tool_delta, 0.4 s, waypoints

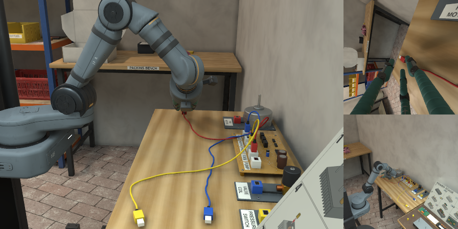R 48 359 1113, 2 59 81, 86 40 -31, 39. Base. Camera 406, 0 34 94, 100 -1 0

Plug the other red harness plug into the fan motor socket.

R499499524500499500500 B500499500
